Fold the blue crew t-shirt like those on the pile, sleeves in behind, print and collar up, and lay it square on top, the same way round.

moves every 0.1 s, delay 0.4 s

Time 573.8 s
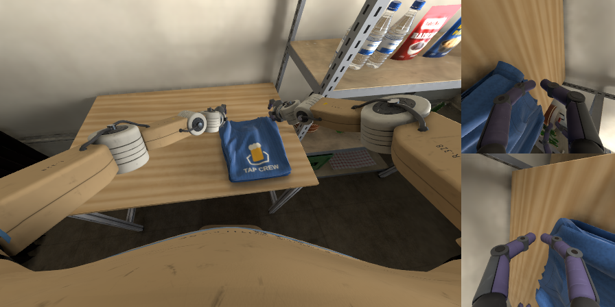C558 R553635400489564576522576439007t500488646i500512647e583560303 L496635391519561577514421560007t500512646i500488646e442573299 E500557

R500498498
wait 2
R500499497
hold
R500498498
hold
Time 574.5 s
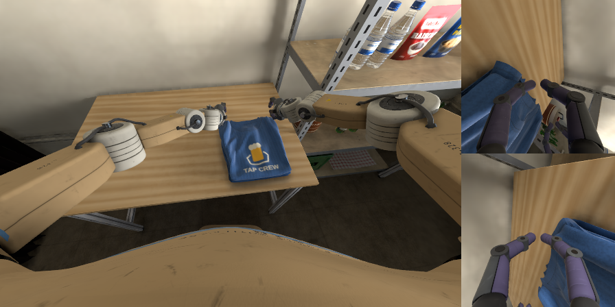C558 R553633400489564576522576439007t500488646i500512647e585558304 L496633391519561577514421560007t500512646i500488646e441572300 E500557

hold
R500496496t500499500i500501500 L497496496t500501500i500499501
R501493493t500497500i500503500 L495494495t500503500i500497501
R502492491 L494492494t500503500i500497500
R502492491t500496500i500504500 L494491494t500504500i500496500
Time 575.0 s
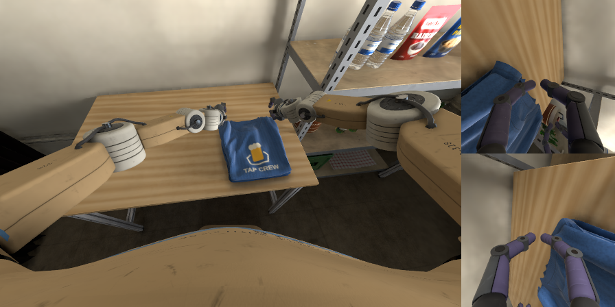C558 R553633399489564576522576439007t500488646i500512647e585558304 L496633391519561577514421560007t500512646i500488646e441572300 E500557

R502491491 L493491493t500503500
R502490490t500495500i500505500 L492491492t500505500i500495500
R503490488 L491491492
R503490488t500495500i500506500 L491490492t500505500i500495500
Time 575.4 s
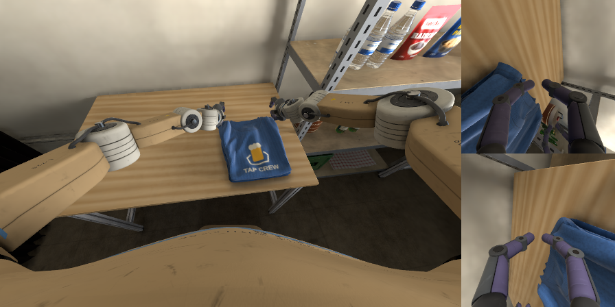C558 R554632397489564576522576439012t500485646i500514646e588556304 L494632389519561577514421560012t500514646i500486647e437572300 E500557

R504490487 L491489490i500496500
R505489486t500495500i500506500 L490489490t500505500i500495500
R505489485t500496500 L489490490t500504500i500495500
R505490484t500495500i500505500 L489490489t500504500i500495500
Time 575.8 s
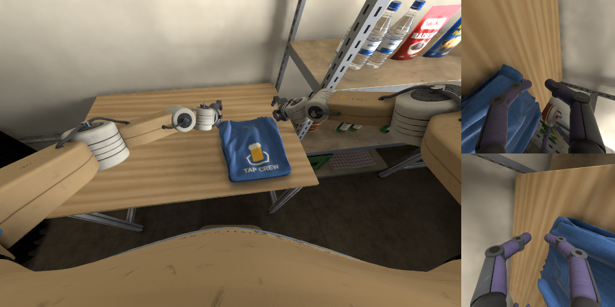C558 R555628393489564576522576439022t500480646i500519647e594553303 L491628386519561577514421560023t500520646i500481647e430572300 E500557

R505490484499500500500t500495500i500505500 L489490488499500500500t500505500i500494500
R505489483498501500500t500495500i500505500e510489497 L489490488t500505500i500495500
R506490482496501500500t500493500i500507500e507487498 L489490488497499501500t500507500i500492500
R507489481494502500500t500495500e507489497 L488490487496498501500i500495500
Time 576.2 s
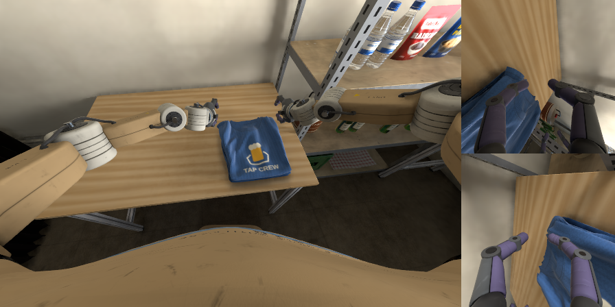C558 R557624388489564576522576439033t500475646i500524647e601549301 L487624383519561577514421560033t500525646i500476647e423572300 E500557

R507489481493502500500t500492500i500509500e507489497 L489490487496499501500t500508500i500491500
R507489480493502500500t500495500i500506500 L488490487496499501500t500505500i500495500
R507490480493502500500t500491500i500510500 L488490486495499501500t500509500i500490500
R508490480493502500500t500495500i500505500 L488490485495499501500t500505500i500495500
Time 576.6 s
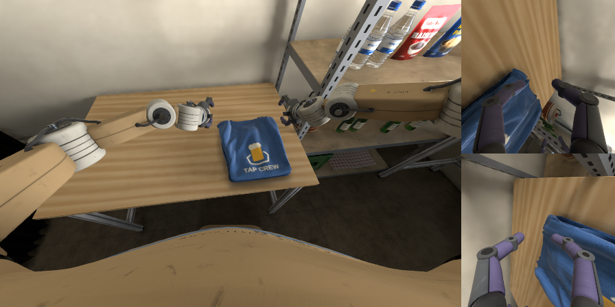C558 R560620380490567574521574436048t500467646i500532647e606544299 L482619378518564575514423562048t500533646i500468647e417571299 E500557

R508490479493502500500t500490500i500510500 L487491485495498501500t500510500i500490500
R508490479494502500500t500495500i500506500 L488491486496498501500t500505500i500494500
R508491479494502500500t500490500i500510500 L488491485496499501500t500510500i500489500
R509491479493502500500t500495500i500506500 L488491485495499501500t500505500i500494500
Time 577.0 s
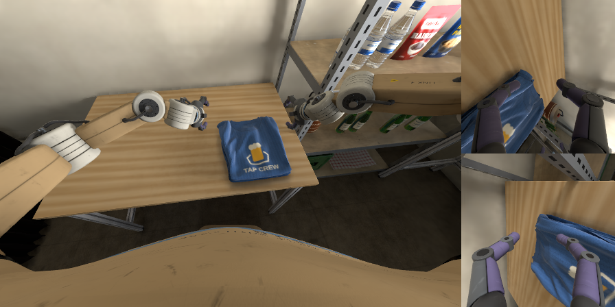C558 R563617373492573568519568429063t500460646i500539647e611539297 L478617373516568572514426566062t500540646i500461647e413572298 E500557

R508492478493501501500t500491500i500510500 L489492485495498501500t500510500i500490500e500491506
R509492479494501501500t500496500i500504500 L490492485496498501500t500505500i500495500e498484508
R509493479494502500500t500491500i500509500 L490492485496499501500t500510499i500491499e495480508
R508492479494502500500t500496500i500504500 L490492485495499501500t500503499i500496499e492473509
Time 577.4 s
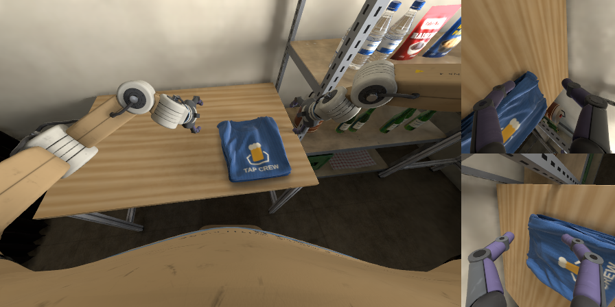C558 R567613363493579561516561422085t500449646i500550647e615535294 L472613366514572568513431571085t500551647i500450647e412572297 E500557

R508493480494501500500t500492500i500509500 L489493486495499501500t500509500i500492500e490467509
R508494481494501500500t500497500i500504500 L489494486496499501500t500502500i500497500e490467507
R508495481495501500500t500492500i500508500 L490495486496499501500t500507500i500492500e492474504
R507494482496501500500t500496500i500504500 L490494487496499501500t500503500i500496500e493479502
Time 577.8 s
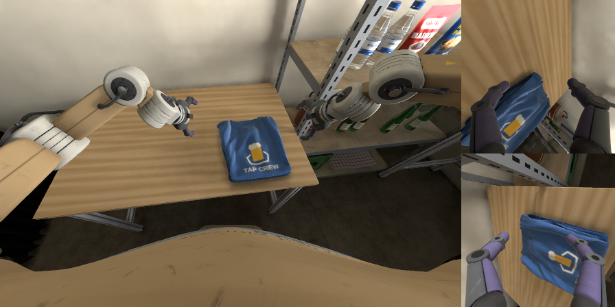C558 R570610355493583555514555418099t500442646i500557647e619532291 L468610361512575565513434574100t500559646i500443647e410567299 E500557

R506495483496502500500t500494499i500506499 L492495488497499500500t500507500i500493500e494481501
R506496485496501500500t500496500i500504500 L493496489497499500500t500503500i500497500e496484501
R505495486496501500500t500495500i500505500 L493496490t500505500i500495500e496486500
R504496488497501499500i500503500 L494496491498500501500e498490500
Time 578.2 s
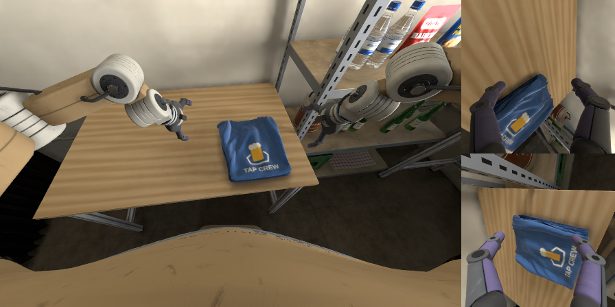C558 R575608346494588548512548413119t500432646i500567647e623529287 L463608355510579560512439578118t500567646i500433647e405555302 E500557

R502497493 Le498494501
L498498498499500500500
hold
hold
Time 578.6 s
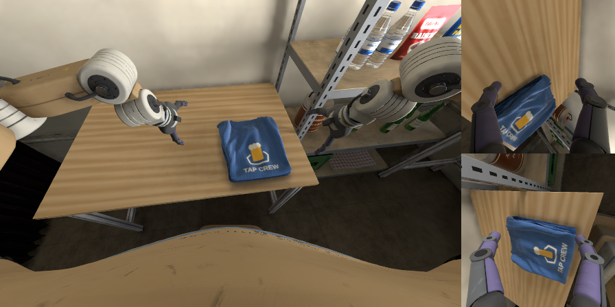C558 R577607340494590543511543410126t500426646i500573647e625527284 L460607351509581558512441580126t500574646i500427646e402547302 E500557

hold
L500499498
R498499499
hold
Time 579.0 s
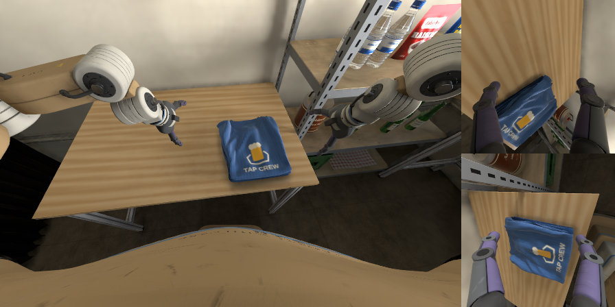C558 R578606339495591542511543410126t500425646i500574647e625527284 L459606350509582557512442581126t500575646i500426647e402545302 E500557

hold
hold
hold
hold
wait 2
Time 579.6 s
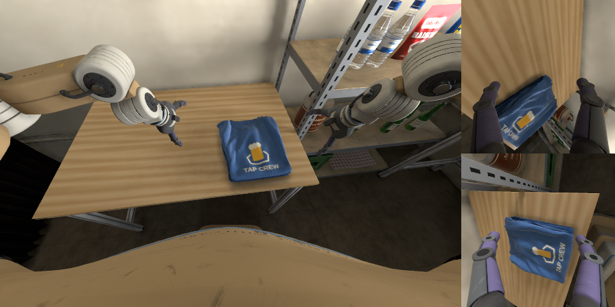C558 R578606339495591542511542410126t500425646i500574647e625527284 L459606350509582557512442581126t500575646i500426647e402545302 E500557

hold
hold
hold
hold
